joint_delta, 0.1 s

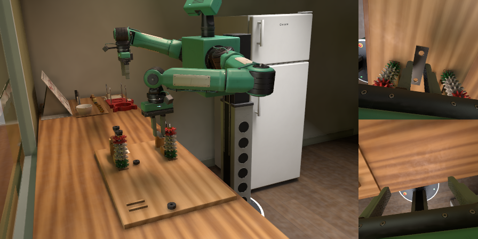R joints 107 32 -90 111 -73 94 -101, 493 -86 310, 0 0 -100, 0 -100 0, 110. L joints 66 82 -64 109 -92 94 -61, 482 507 177, -1 1 -100, 100 6 -1, 21. Torso joints 686. Base. Camera 768 1620 580, -30 -91 -30, -94 33 -4

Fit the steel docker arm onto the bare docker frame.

L508507516586525523581479 B500500500
